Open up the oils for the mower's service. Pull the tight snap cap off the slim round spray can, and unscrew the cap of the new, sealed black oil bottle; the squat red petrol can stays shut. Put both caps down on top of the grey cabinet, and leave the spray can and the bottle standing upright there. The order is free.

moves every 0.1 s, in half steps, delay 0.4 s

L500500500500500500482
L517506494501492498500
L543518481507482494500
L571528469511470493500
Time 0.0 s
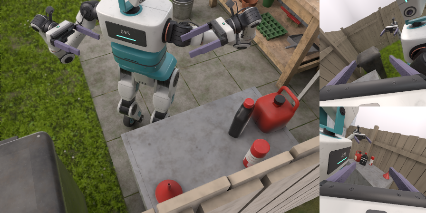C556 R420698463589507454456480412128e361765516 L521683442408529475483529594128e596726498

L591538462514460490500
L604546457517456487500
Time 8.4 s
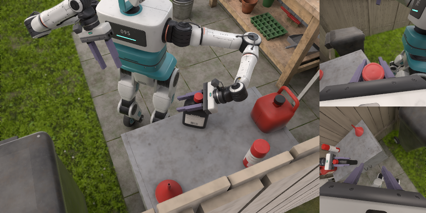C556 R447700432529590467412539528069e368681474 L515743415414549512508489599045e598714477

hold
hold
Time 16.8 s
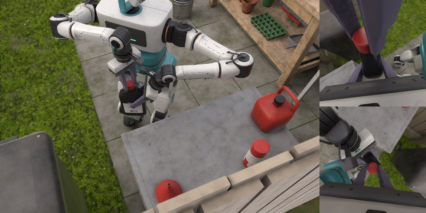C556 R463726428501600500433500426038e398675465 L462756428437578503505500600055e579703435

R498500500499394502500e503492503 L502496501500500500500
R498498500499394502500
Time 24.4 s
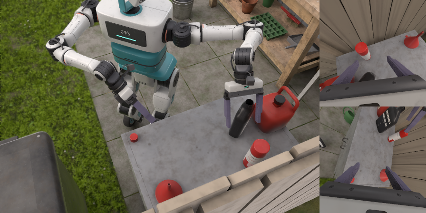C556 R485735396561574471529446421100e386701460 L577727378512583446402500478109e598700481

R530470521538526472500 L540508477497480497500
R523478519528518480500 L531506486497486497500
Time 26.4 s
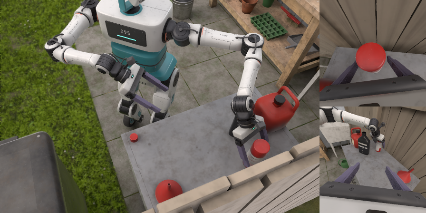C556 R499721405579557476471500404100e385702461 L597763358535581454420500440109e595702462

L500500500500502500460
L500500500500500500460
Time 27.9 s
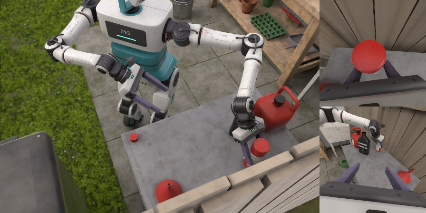C556 R499722405579557476471500404100e385702461 L595760358532581452416500445065e595701462

L390500516500572500500
L388498529500572500500
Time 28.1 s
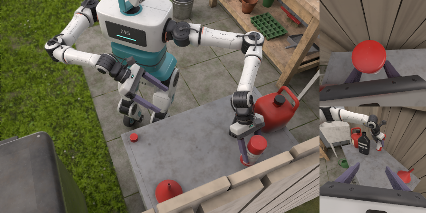C556 R499722405579557476471500404100e385702461 L589756358525581447410500457065e595701464

L387496544500572502500
L386496554500572502500
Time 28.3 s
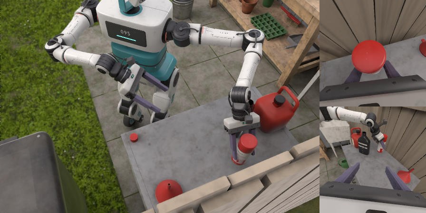C556 R499721405579557476471500404100e385702461 L578755358511581443402500482065e596700467

L388496564500572502500
L390498572500572500500e503512505
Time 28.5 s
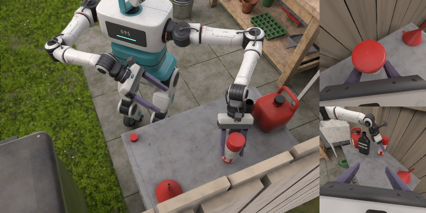C556 R499721405579557476471500404100e385702461 L566755360495581442400501509065e596700469

L394500577500572500500
L397504580500572502500
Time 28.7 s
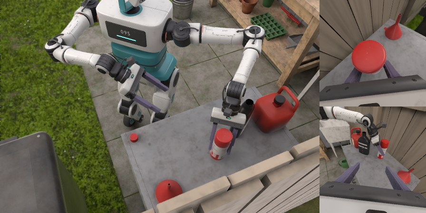C556 R499721405579557476471500404100e385702461 L553755365480581445406500535065e597699471

L406510582502572501500
L415512578502568500500
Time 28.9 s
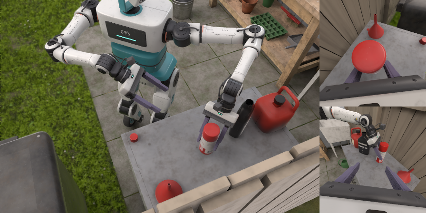C556 R499721405579557476471500404100e385702461 L541755372466581453419500559065e597699472

L429512568500558500500
L444510556500548500500
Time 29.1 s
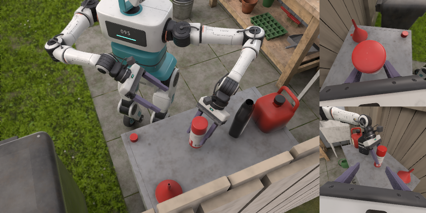C556 R499721405579557476471500404100e385702461 L530755381454581463438501579065e597700471

L459508542500536500500
L472506528500524500500
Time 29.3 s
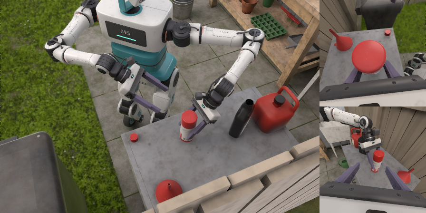C556 R499721405579557476471500404100e385702461 L517756392445581481467500594065e596702467

L488502516500512502500
hold
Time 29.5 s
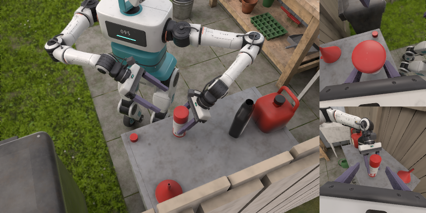C556 R499721405579557476471500404100e385702461 L512758396443581489481500598065e596702465

hold
hold
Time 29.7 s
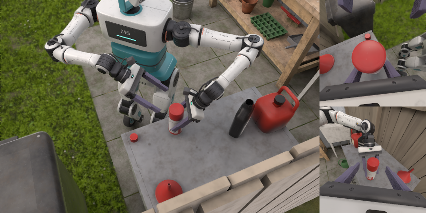C556 R499721405579557476471500404100e385702461 L507759401442581497495500600065e595704461

R521520495
R543540489 L500498500
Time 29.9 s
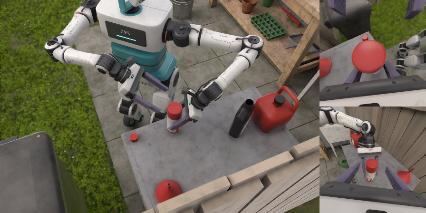C556 R499721405579557476471500404100e385702461 L507759402441581498497500600065e594704461

R554556484
R555558482
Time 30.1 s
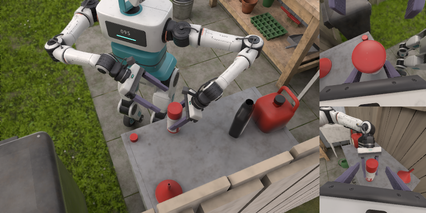C556 R499721405579557476471500404100e385702461 L507759402441581498496500600065e595704461

R546552486
R533538492
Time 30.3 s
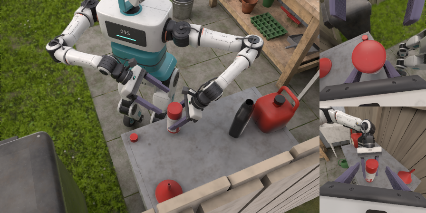C556 R502724404579557476471500404100e386703460 L507759402441581498496500600065e595704461

R517522496
hold
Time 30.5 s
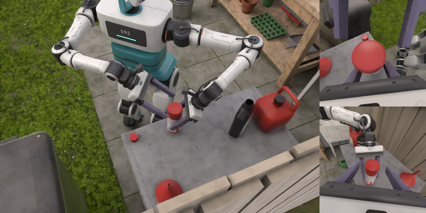C556 R508731402579557477471500404100e391705459 L507759402441581498496500600065e594704461

hold
R500500500500500500460
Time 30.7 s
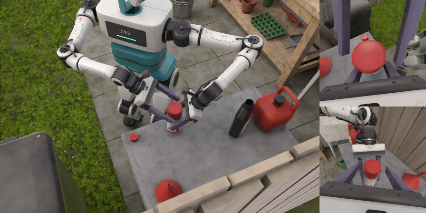C556 R513736401579557477471500404100e396708458 L507759402441581498496500600065e594704461

R500500500500500500460
R500500500500500500460
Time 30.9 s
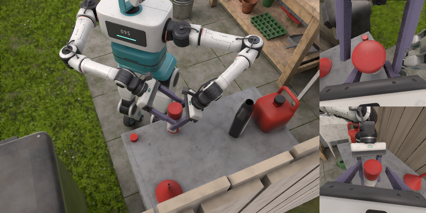C556 R514738401579557476471500404100e398710457 L507759402441581498496500600065e594704461

R500500498498502500460
R500500500500500500460
R500500498500500500490
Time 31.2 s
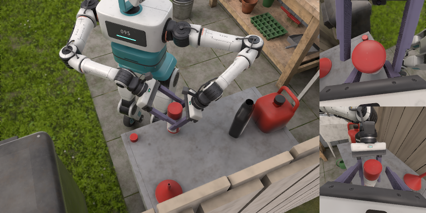C556 R514738401579557477471500404100e398710457 L507759402441581498496500600065e595704461

R500500498500500500490
R500500498498500500490
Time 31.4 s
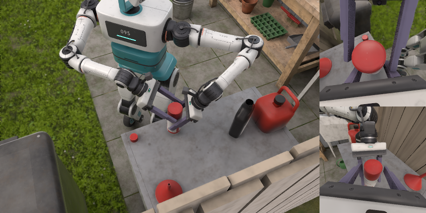C556 R514738401579557477471500404065e398710457 L507759402441581498496500600065e594704461

hold
hold
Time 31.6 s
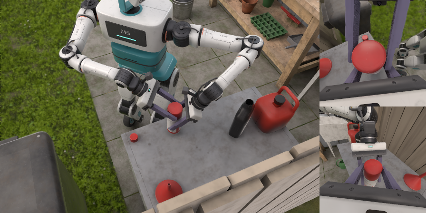C556 R514738401579557477471500404065e398710457 L507759402441581498496500600065e594704461

hold
hold
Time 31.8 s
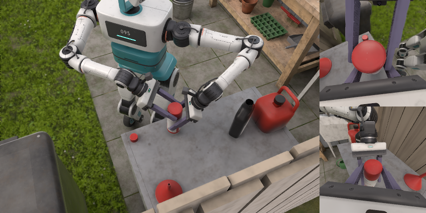C556 R514738401579557477472500404064e399710457 L507759402441581498496500600065e594704461

hold
R500490498
R500480498
R500468500
R500458500
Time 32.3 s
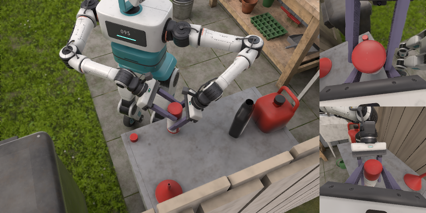C556 R514738401579557477472500404064e399710457 L507759402441581498496500600065e594704461

R499456502
R500450502
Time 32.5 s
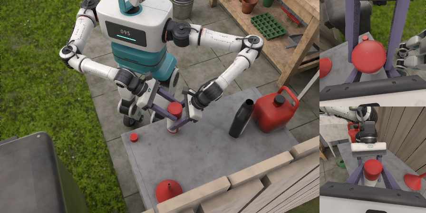C556 R514737401579557477472500404064e399710457 L507758401441581498496500600065e594704461

R500466502
hold
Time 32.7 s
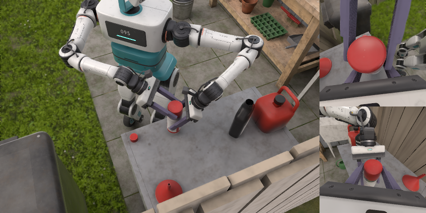C556 R514733401579557476471499404064e399708457 L507759402441581498496500600065e594704461

R500500500
hold
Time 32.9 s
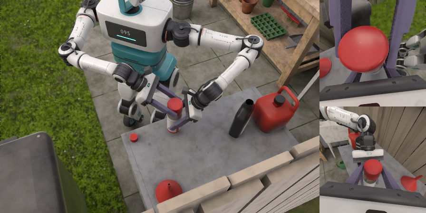C556 R514726401579557476471500404064e399704457 L507759402441581498496500600065e595704461

L503496495500498500500
L516492475500484500500
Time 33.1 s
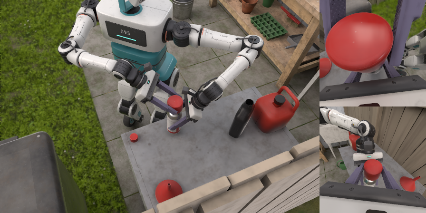C556 R514725401579557476471500404064e400703457 L507759402441581498496500600065e594704461

L533488450500468500500
L549486427500452500500
R500504498500502500500 L564486413500440500500
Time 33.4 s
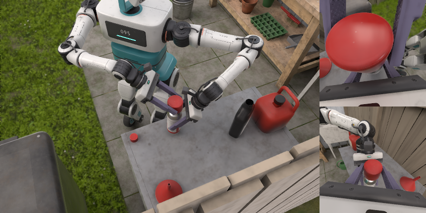C556 R514725401579557476471500404064e399703457 L507759402441581498496500600065e594704461

R498524492500504500500 L575488408500432500500
R497548486500508500500 L584490408500430498500e502498508
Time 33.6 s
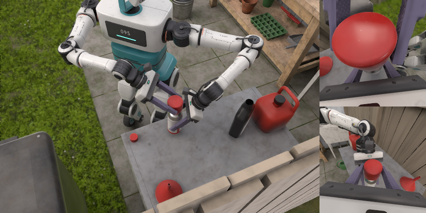C556 R514725401579557476471500404064e399703457 L509758399442581495491500600065e595703462

R495572481500512500500 L591496413500428498500e501500504
R494590477500516500500 L599502419498428500500e501500504
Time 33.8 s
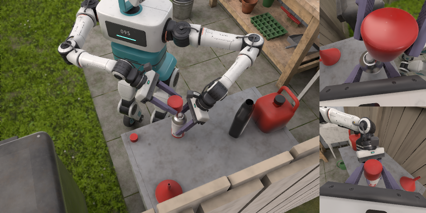C556 R514725401579557476471500404064e399703457 L514757392443581485474500597065e595703463

R492602477500520500500 L606510429498428500500
R488608478500522500500 L613516442500428498500
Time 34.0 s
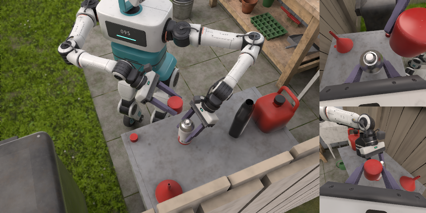C556 R514727400578557475470500405064e399704457 L522756382449581471451499587065e596702465

R490606484500520500500 L617512455500428498500
R494600493500512500500 L618504468500428498500
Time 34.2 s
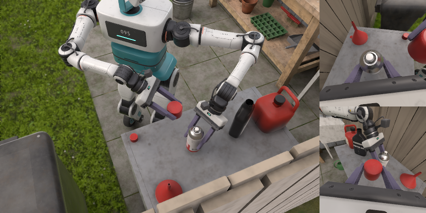C556 R513735398577557472466500406064e399707457 L532755372459581459429499570065e596702465

R498588499500506500500 L619496482500428498500
R498572499 L618492492500430498500
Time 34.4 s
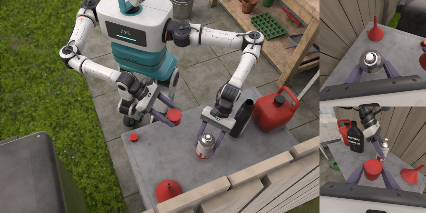C556 R513746395575557466459500409064e398711457 L543756364471581449413499549065e596702466

R498552499500502500500 L614490500500430498500
R498536500 L607494507500434500500
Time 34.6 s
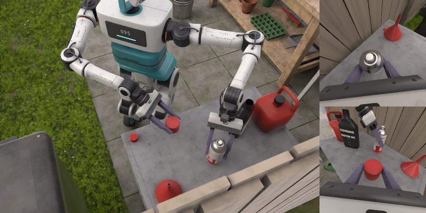C556 R511758393572557460452500412064e398715458 L556758359486581443403499523065e596701466

R500518500 L589512510500444500500
R500506500 L568530509500458498500
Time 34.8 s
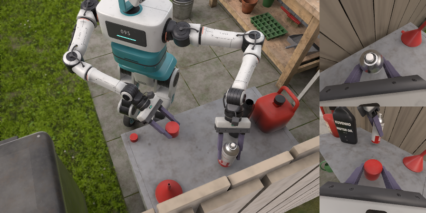C556 R511770393571557459450500414064e399722459 L572758356506581442401500490065e596701465

L539538507500476498500
L515534502500490500500
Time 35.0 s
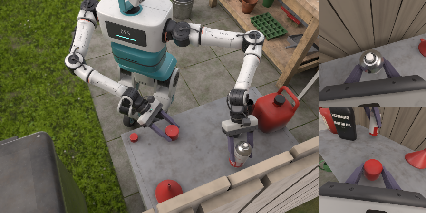C556 R511774393571557458449500414064e399724459 L582757356517581444405500470065e595701465

L502518501
hold
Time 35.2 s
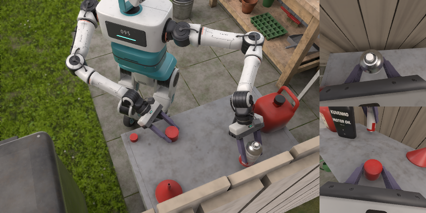C556 R511777393571556458449500414064e399725459 L592758357528581449413499450065e595701463

L498498500500500500500
hold
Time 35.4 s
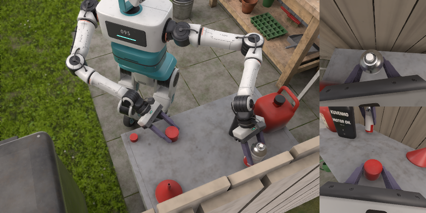C556 R511777393571556458449500414064e399725459 L597763358534581452419500441065e595702462

R500500500500500502535 L500500500500500500540
L500500500500500500540
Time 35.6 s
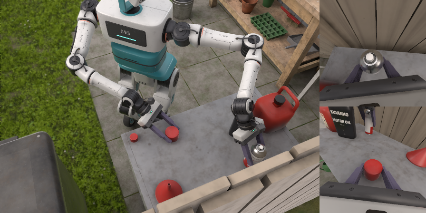C556 R511777393571556458449500414064e399725459 L598765358535581453420500440065e595702461

L500500500500500500540
L500500500500500500540
R500500500 L500500500500500500534
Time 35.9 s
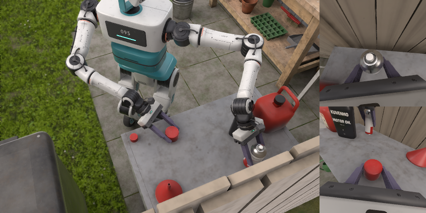C556 R511777393571556458449500414064e399725459 L597765358535581453420500440065e594702461

hold
hold
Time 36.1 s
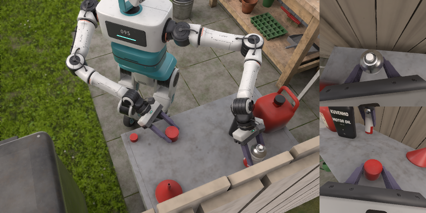C556 R511777393571557458449500414064e400725459 L597765358535581453420500440065e594702461

hold
hold
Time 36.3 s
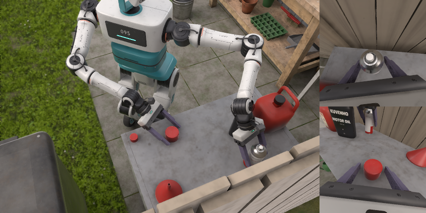C556 R511777393571557458449500414099e400725459 L597765358535581453420500440097e594702461

hold
hold
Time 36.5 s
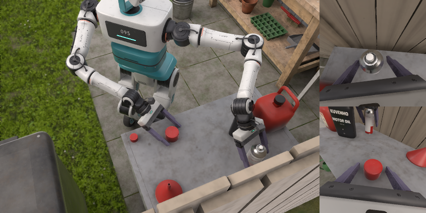C556 R511777393571557458449500414099e400725459 L597765358535581453420500440105e594702461

hold
R500486500 L499476502
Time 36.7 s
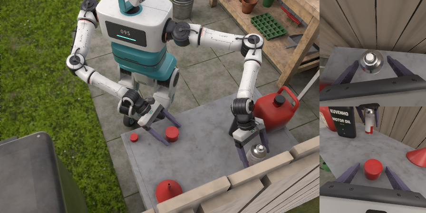C556 R511777393571557458449500414099e400725459 L597765358535581453420500440110e594702461

R498470500 L499446502
R499458502e491470496 L497422503
R499452502 L493408504e501510496
R498448500 L489400505
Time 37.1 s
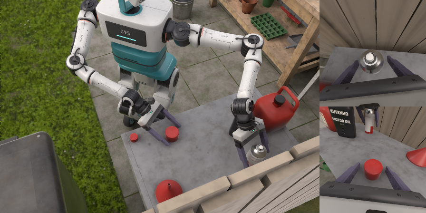C556 R511777393571557458449500414099e400725459 L597765358535581453420500440110e594702461

R498446500 L485394506
R498448500 L479398507
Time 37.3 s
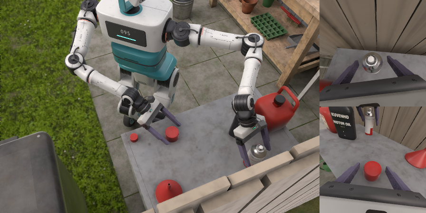C556 R511771393571557458449500414099e399721458 L597755358535581453420500440110e595702462

R499454502 L473404509
R500462500 L471422507
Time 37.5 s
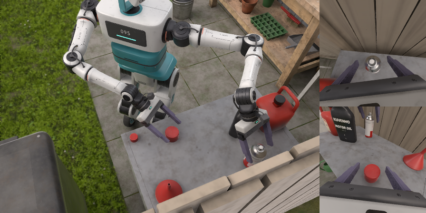C556 R510767393571557458449500414099e398719458 L596747359535581453420500440110e595703462

R500470500 L471440507
R500476500 L477460506
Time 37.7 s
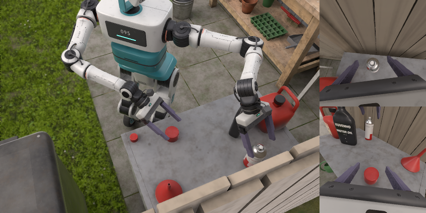C556 R510761393571557458449500414099e397716458 L594735360535581453420500440110e594703460

R500484500 L481474505
R500492500 L488486503
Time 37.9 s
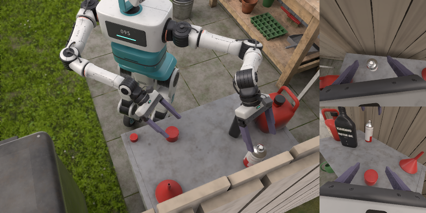C556 R510756393571557458449500414099e397713458 L591725361534581453420500440110e592704456

hold
hold
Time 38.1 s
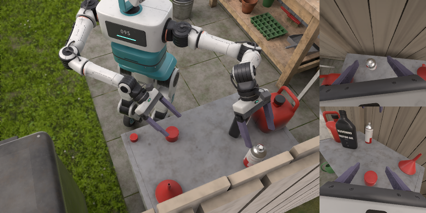C556 R510753393571557458449500414099e397711458 L588719362535581453420500440110e591705452

hold
hold
